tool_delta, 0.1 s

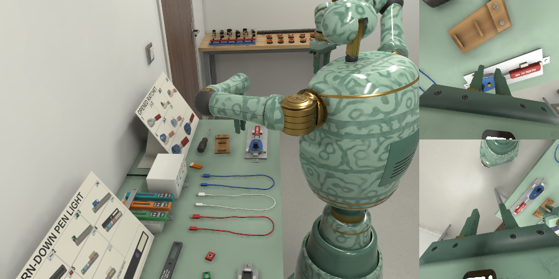R 403 555 1400, 0 100 0, -80 0 -60, 46. L 70 791 1372, 1 100 -1, 69 0 73, 24. Base. Camera 875, -4 52 85, 100 8 0

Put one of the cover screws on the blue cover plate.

R500500500 L537503500500501454500 B500500500
